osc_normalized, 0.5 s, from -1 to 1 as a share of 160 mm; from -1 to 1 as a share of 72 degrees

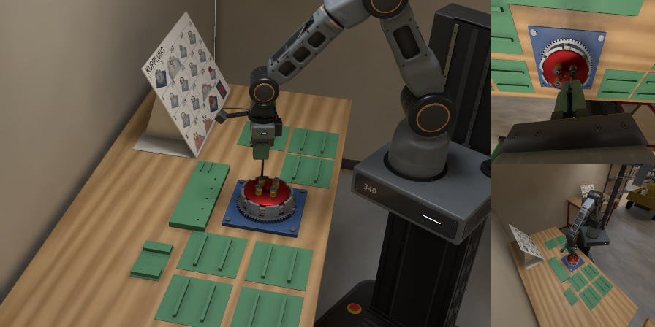R 320 -289 157, -1 1 -100, -71 -70 0, 4. Base. Camera 1421 600 1088, -63 -54 -56, -67 74 4

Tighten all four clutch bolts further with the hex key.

[0.066, 0.221, 0.068, 0.002, -0.003, 0.419, 1.00, 0.000, 0.000, 0.000]
